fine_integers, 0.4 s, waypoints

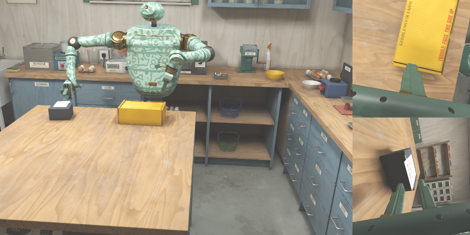R 396 -531 87, 98 12 -14, 14 1 99, 28. L 567 106 195, 0 -37 -93, -100 3 -1, 0. Base. Camera 2509 286 764, -94 -5 -35, -6 100 2
39619,-53096,8740,12487,14034,12249,2790,56737,10561,19492,19901,-20433,3853,0,0,0,0

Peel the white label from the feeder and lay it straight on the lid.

44571,-52113,7468,12498,14042,12231,2790,56743,10556,19480,19900,-20433,3853,0,-1,13,3
